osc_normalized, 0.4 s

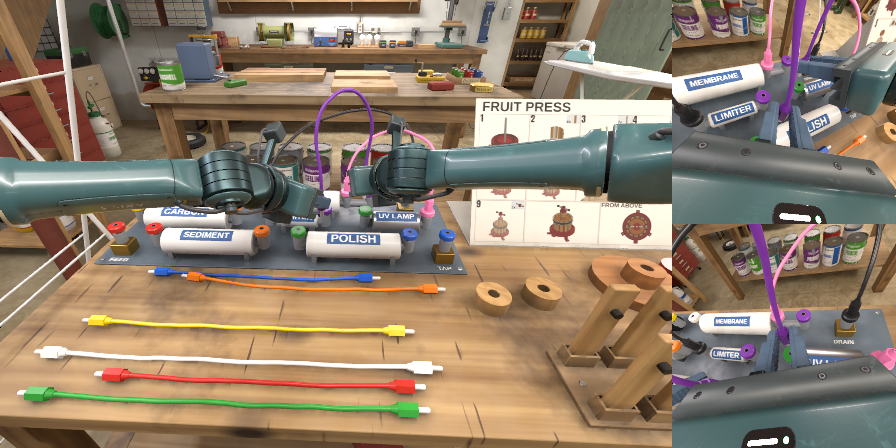R 691 -38 123, 83 22 -51, 25 -97 -1, 16. L 618 52 125, 70 -49 -52, -57 -82 1, 16. Base. Head 2 33. Camera 118 3 403, 84 3 -55, 3 -100 0

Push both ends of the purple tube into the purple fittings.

[0.022, 0.007, 0.004, 0.000, 0.000, 0.000, 1.00, 0.007, -0.016, -0.002, -0.008, -0.008, 0.001, 1.00, 0.000, 0.000, 0.000, 0.000, 0.000]
